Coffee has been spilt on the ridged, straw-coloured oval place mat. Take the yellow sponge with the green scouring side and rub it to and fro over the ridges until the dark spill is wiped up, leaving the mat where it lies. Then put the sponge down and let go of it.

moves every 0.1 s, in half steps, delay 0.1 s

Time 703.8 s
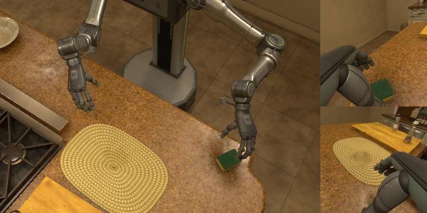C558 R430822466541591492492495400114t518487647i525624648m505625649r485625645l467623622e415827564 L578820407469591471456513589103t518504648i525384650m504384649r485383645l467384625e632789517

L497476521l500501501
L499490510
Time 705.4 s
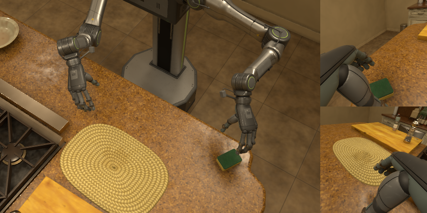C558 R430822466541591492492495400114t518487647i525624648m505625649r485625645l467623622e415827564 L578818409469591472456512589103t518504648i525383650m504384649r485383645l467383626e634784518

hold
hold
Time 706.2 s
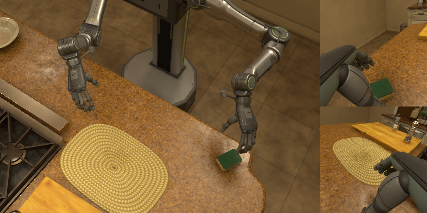C558 R430822466541591492492494400114t518487647i525624648m505625649r485625645l467623622e415827564 L578818409469591472456512589103t518504648i525383650m504384649r485383645l467383626e634784518

hold
hold
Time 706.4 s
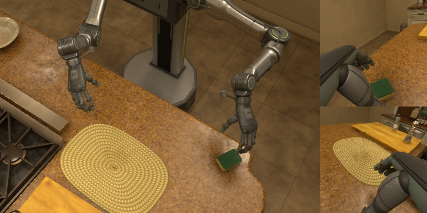C558 R430822466541591492492494400114t518487647i525624648m505625649r485625645l467623622e415827564 L578818409469591472456512589103t518504648i525383650m504384649r485383645l467383626e634784518

done
